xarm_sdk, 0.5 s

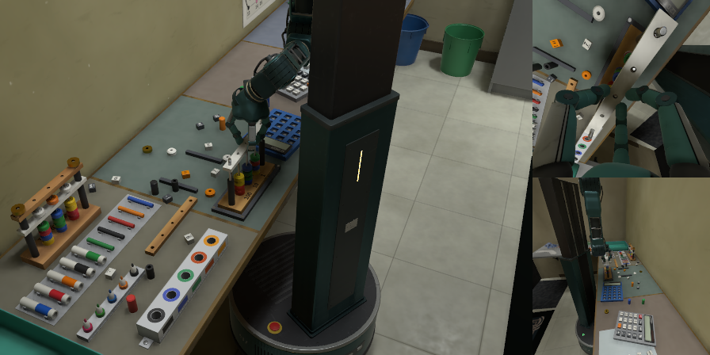R 34 196 161, 5 0 -100, -87 -48 -5, 23, tips 0 -27 152, 14 8 149, -14 8 149. Base. Camera -925 877 1008, 61 -47 -63, -61 -80 0
arm.set_servo_cartesian([33.8, 196.4, 161.3, -177.2, -1.3, -61.1])
arm.set_gripper_position(132)
arm.move_thumb(0.0, -27.4, 152.4)
arm.move_index(14.0, 8.1, 149.2)
arm.move_middle(-13.6, 7.9, 149.1)
base.move(0.0, 0.0, 0.0)

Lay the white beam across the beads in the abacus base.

arm.set_servo_cartesian([34.0, 196.3, 126.1, -177.2, -1.2, -61.2])
arm.set_gripper_position(46)
arm.move_thumb(0.0, -12.6, 146.7)
arm.move_index(5.7, 2.9, 144.2)
arm.move_middle(-5.4, 2.8, 144.1)
base.move(0.2, 0.0, 0.0)
